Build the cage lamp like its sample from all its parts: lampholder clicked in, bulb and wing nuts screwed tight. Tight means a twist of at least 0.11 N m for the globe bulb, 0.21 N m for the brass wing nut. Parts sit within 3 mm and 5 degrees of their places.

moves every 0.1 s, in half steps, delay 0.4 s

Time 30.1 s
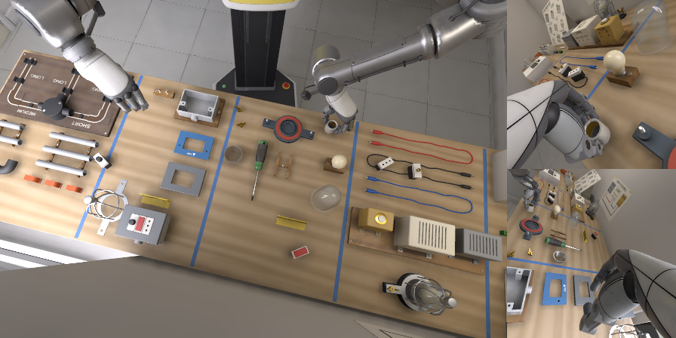C574 R431647336500600500573500431011t517532623i518570624m507547580r489543571e360611421 L573697345500600500422500563027t515472634i526428635m507428635r489457569e622598365

Lt502473491m500513495r500499497
Lt502472491i498515496m500514495r500499497
L503496501t502471490r500499497
L501482502t502471490i498516495r500499497
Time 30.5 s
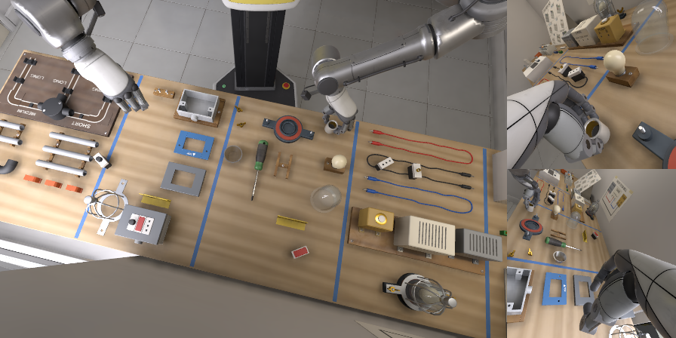C574 R431647336500600500573500431011t517532623i518570624m507547580r489543571e360611421 L573697345500600500422500563027t515472634i525428635m506429634r489456566e622598365

L495464503t503470489m499515494
L474444501502500504500t503469489r500499498
L453428498504500505500t503469489i498516495r500499499
L434424496504500505500t503467487i497518494m500516493
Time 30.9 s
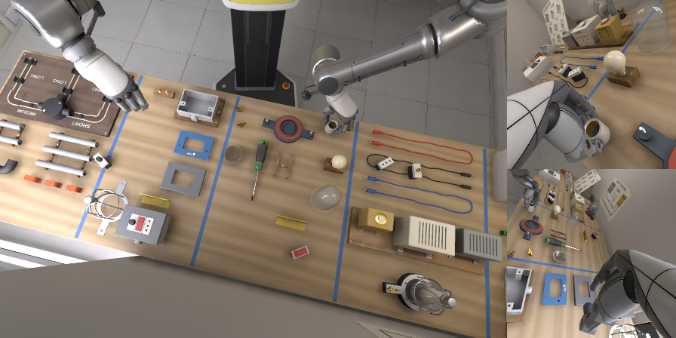C574 R431647336500600500573500431011t517532623i518570624m507547580r489543571e360611421 L573696345500600500422500563027t515472634i526428635m507429635r489455562e623597366

L419430497505500506500t503466487m500517493r500499500
L405460497506500508500t503466487e432482468
L401496497506500508500t503466487
L414532497506500508500t503466487
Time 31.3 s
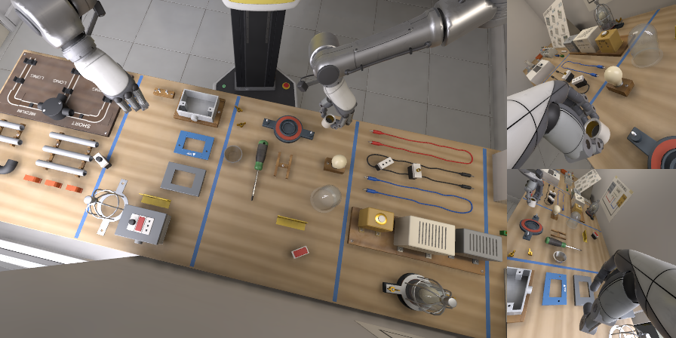C574 R431647336500600500573500431011t517532623i518570624m507547580r489543571e360611421 L563682345497600502422497563026t515471634i526428635m506429635r489454560e618589365

L435556498505500506500t503466487
L467558500t503466487
L490544503t503466487
L502522504499500503500t503466487
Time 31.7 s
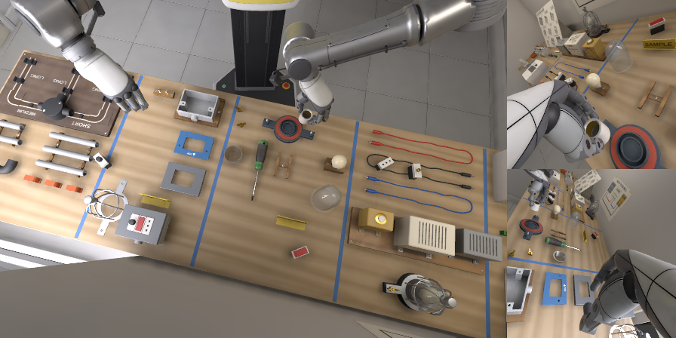C574 R431647336500600500573500431011t517532623i518570624m507547580r489543571e360611421 L542680344492600506422490562026t515471634i525428635m506429635r489453560e603589358

Lt503466487
Lt503466487
Lt503466487
Lt503466487
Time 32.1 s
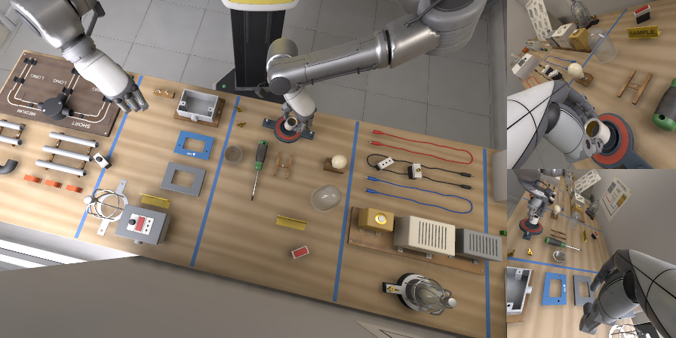C574 R431647336500600500573500431011t517532623i518570624m507547580r489543571e360611421 L537689344491599508423488562026t515471634i525428635m506429635r489453560e597597354

L501504502t503466487
L501508502t503466487
L501510502498500501500t503466487
L501512502t502466487
